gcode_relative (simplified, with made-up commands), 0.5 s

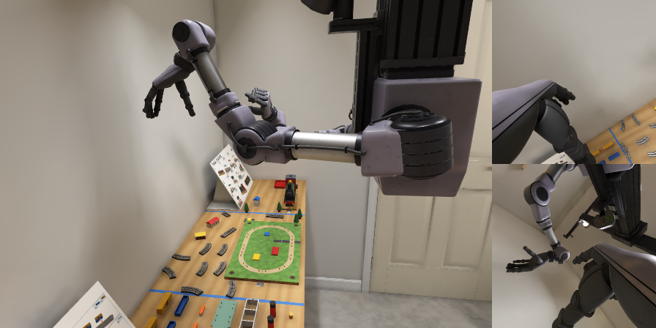R 469 -303 1487, 84 40 36, -54 67 51, 72, tips 15 -12 123, 26 105 125, 5 44 75, -11 40 66, -27 37 60. L 623 -33 1484, 0 0 -100, -100 0 0, 96, tips 15 12 123, 26 -105 124, 5 -106 125, -16 -106 122, -40 -102 103. Base. Camera 240 815 1606, 19 -93 -30, -98 -18 -5

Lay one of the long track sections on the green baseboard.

T1 G91 G1 X24.2 Y-57.7 Z-233.8 A89.5 B37.6 C56.7 S71.1
